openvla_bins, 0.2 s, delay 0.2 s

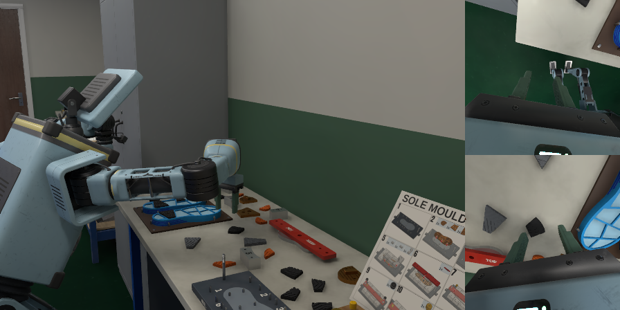R -21 182 1549, 0 98 22, -80 -13 58, 61. L -524 71 1874, 2 98 21, 42 18 -89, 44. Base. Camera 584, -1 -98 -21

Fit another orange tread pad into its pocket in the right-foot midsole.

154 135 93 127 118 125 141 128 128 128 128 128 128 101 128 128 128
